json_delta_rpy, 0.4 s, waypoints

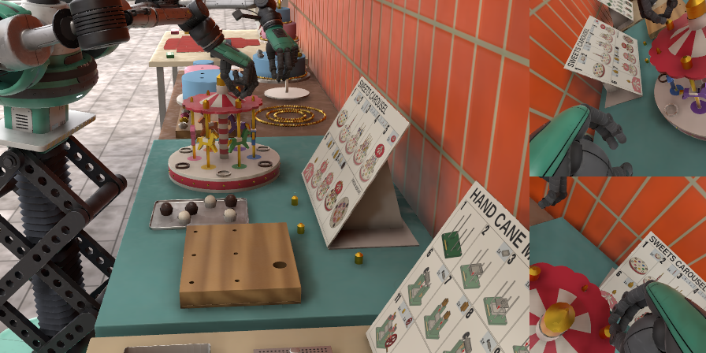R 486 81 198, 0 0 -100, 94 34 0, 0, tips 17 47 118, 23 59 123, 6 57 121, -10 41 63, -21 39 57. L 533 377 183, -1 0 -100, -64 77 0, 25, tips 15 -27 124, 24 -67 125, 6 -67 125, -10 -40 66, -21 -39 60. Base. Camera 858 -1389 573, -19 91 -37, 98 20 -1

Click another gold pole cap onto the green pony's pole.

{"right": {"position": {"x": 0.1, "y": 0.2, "z": 11.8}, "rotation": {"roll": -0.3, "pitch": 0.2, "yaw": 0.1}, "grip": 0.27, "thumb": {"thumb_x": -2.1, "thumb_y": -20.6, "thumb_z": 6.1}, "index": {"index_x": 1.2, "index_y": 8.3, "index_z": 2.5}, "middle": {"middle_x": 0.5, "middle_y": 10.1, "middle_z": 4.1}, "ring": {"ring_x": 0.0, "ring_y": 0.1, "ring_z": 2.7}, "little": {"little_x": -0.4, "little_y": 0.0, "little_z": 2.5}}, "left": {"position": {"x": -0.5, "y": 0.0, "z": -0.1}, "rotation": {"roll": -0.2, "pitch": 0.0, "yaw": -0.5}, "thumb": {"thumb_x": -0.2, "thumb_y": 0.1, "thumb_z": 0.0}, "index": {"index_x": 0.0, "index_y": -0.1, "index_z": 0.0}, "middle": {"middle_x": 0.0, "middle_y": 0.1, "middle_z": 0.0}, "ring": {"ring_x": 0.0, "ring_y": -0.1, "ring_z": 0.0}, "little": {"little_x": 0.3, "little_y": 0.1, "little_z": 0.1}}, "base": {"forward": -0.2, "left": -0.3, "turn_left": -0.1}}
